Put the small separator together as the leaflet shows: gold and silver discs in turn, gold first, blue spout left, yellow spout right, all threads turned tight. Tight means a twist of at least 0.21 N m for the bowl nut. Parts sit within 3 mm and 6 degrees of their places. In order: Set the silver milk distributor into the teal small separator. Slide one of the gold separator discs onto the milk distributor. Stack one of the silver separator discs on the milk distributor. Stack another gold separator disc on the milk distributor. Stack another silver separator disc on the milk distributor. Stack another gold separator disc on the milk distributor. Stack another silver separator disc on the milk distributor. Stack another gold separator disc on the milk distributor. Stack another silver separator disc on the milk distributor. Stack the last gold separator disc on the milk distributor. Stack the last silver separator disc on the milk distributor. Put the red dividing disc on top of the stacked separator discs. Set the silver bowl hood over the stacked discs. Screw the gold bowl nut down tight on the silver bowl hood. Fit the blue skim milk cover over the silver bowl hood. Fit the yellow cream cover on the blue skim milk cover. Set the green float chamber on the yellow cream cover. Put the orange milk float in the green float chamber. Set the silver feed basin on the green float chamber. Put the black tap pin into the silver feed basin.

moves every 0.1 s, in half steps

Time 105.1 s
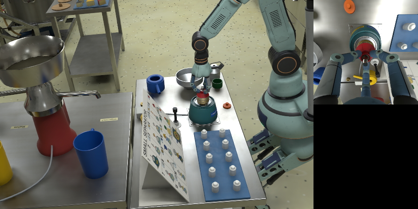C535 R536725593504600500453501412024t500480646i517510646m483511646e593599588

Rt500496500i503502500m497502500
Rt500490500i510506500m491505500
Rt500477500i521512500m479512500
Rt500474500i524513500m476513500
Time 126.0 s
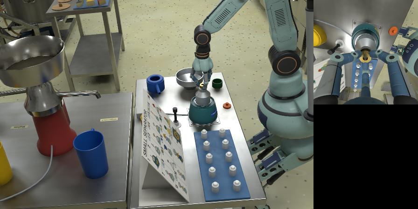C535 R536718593500600500595500469021t500481645i516509645m483509645e601597588

hold
R498502502
hold
R498504502
hold
R498502500
R500502500
hold
hold
Rt500520489i482482486
R500502500
R500500500
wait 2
R500502500
hold
R500504500
R498504502
R500500502
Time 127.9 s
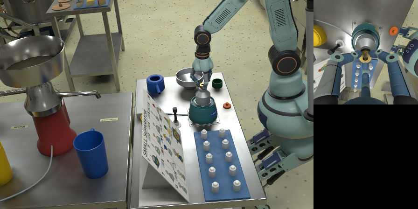C535 R536718593500600500595501469021t500481645i516509645m483509645e601597588

R502500500
hold
R502502500
hold
R500504500
R502504500
R502500500i483483487
R500500498
hold
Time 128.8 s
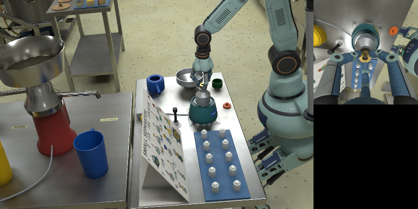C535 R537718593500600500595501469021t500480645i516508645m484508645e601597588

R500502498
R500504500
hold
R498504498
R496502499
R498500498
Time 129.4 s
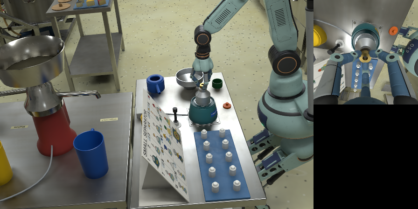C535 R536718593500600500595500469021t500480645i516508645m484508645e601597588

R500500500m516486489
R500502500
hold
R500504500
hold
R498502500
R494500503
hold
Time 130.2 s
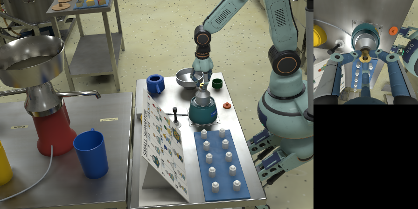C535 R536718593500600500595500469021t500481645i516508645m484509645e601597588

R496498503
R496496503m515485489
R496498503
R498500500
R498502500
R498504500
hold
R496504503
R497500505
R500500502
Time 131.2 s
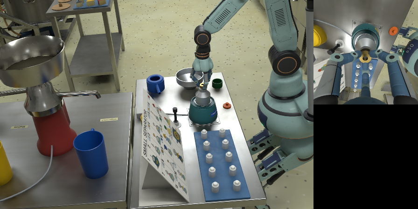C535 R536718593500600500595500469022t500481645i516508645m483509645e601597588

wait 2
R500502500
R500504500
R500504502
R501502504
R503500504
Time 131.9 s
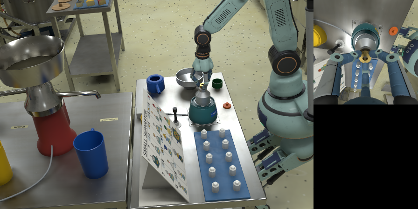C535 R536718593499600500595501469021t500480645i516508645m483508645e601597588

R502500500
hold
R502502500
R502504500
R500504500
R502504502
R504500501
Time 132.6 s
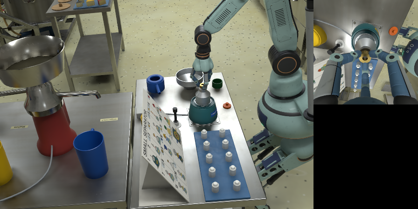C535 R537718593499600500595501469021t500480645i516508645m483508644e601597588

R502500500
R500502500i484484488m515486490
hold
R500504500
hold
R500504500
R502504500
R502500498
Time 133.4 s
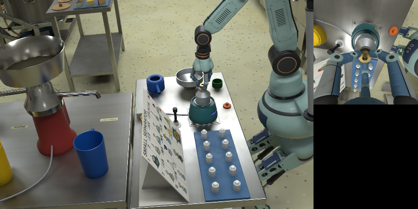C535 R537718593499600500595501469022t500480645i516507645m483507644e601597588

hold
R500500498
R499498496
R500498498
R500500500
R500502500
R500504500
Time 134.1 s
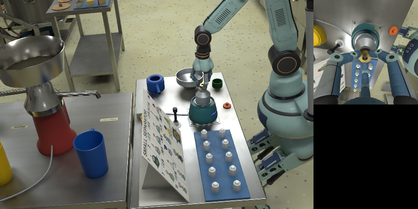C535 R537718593499600500595501469022t500480645i516507645m483507644e601597588

R500504498
hold
R497500496
hold
R498500500
R498502500
hold
R498504500
hold
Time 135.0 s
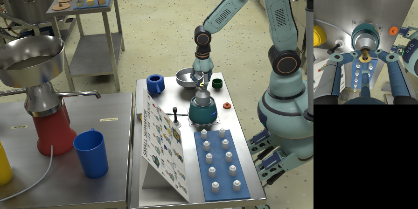C535 R537718593500600500595500469022t500480645i516508645m483508644e601597588

R496500499
hold
R498500500
R498502500
hold
R500504500i484483488m514486491
R498504500
R494500501
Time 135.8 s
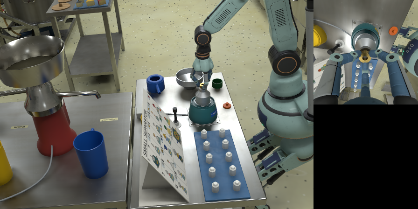C535 R537718593500600500595501469022t500480645i516507645m483508645e601597588

R498500500
Rt500523488
R500502500t500521489
R500504500
hold
R498504500
R494500503
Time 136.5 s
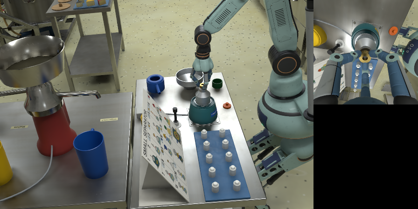C535 R537718593500600500595501469022t500480645i516508645m483508645e601597588

hold
R498502500t500523487
R500502500
R500504500t500521489
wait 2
R498502502
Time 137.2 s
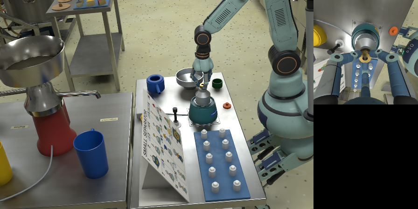C535 R537718593500600500595501469022t500480645i516508645m483508645e601597588

R497500505
R495500505
R495498507
R497498505t500522488
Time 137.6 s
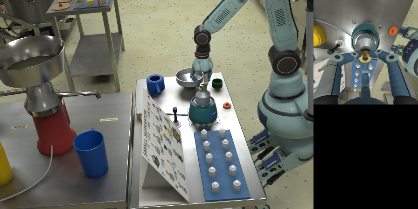C535 R536718593500600500595500469022t500481645i516508645m482508645e601597588

R500500500500500500500
hold
R500502500t500521489m515485490
R500504500
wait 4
R500502500
hold
R502500500
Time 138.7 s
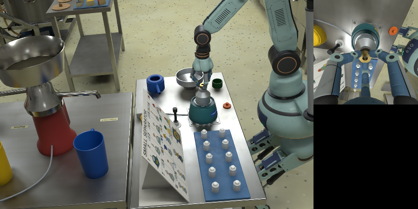C535 R537718593500600500595500469022t500480645i516508645m483508645e601597588

R504498501
hold
R504498499
R504496501
R502498500
R500500500
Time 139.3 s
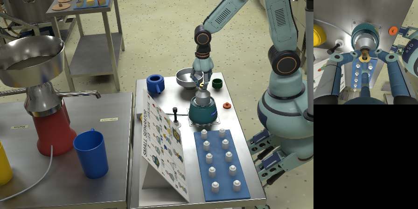C535 R537718593500600500595500469022t500479646i516507645m483507645e601597588

R500502500
R500504500
hold
R502504500
R506502499i485484489
R508500499
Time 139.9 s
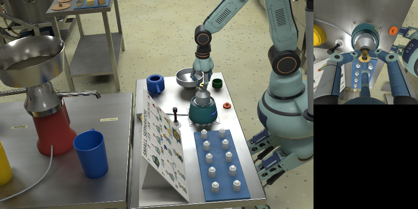C535 R537718593499600500595501469022t500479646i516506645m483507645e601597588

R502502500
R500502500
R500502500
R500504500
R500506500
R500504500
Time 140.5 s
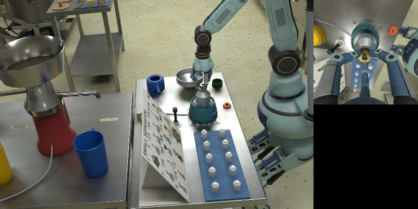C535 R537718593500600500595500469022t500479646i516506645m483507645e601597588

R504502497
R506500497
R507500495
R507498493
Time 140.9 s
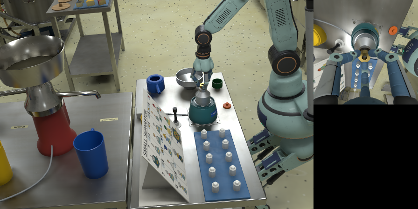C535 R537718592499600500595501469022t500478646i517505645m484506645e602597588

R502498498
R500500500
R500502500
hold
R502504500t500524487i484487489m513486490
R502504498
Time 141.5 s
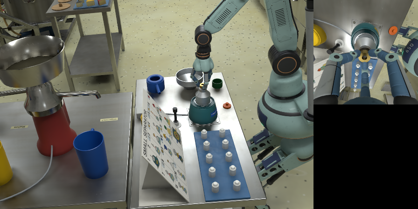C535 R537718592500600500595500469022t500478646i517505645m484506645e601597588

R503502495
R503500495
R502500498
R500502500
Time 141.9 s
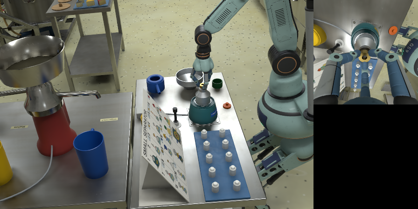C535 R537718592500600500595500469022t500478646i517505645m484506645e601597588

hold
R500504500
R502504498
R501502496
R501500496
R500500498
R500502500
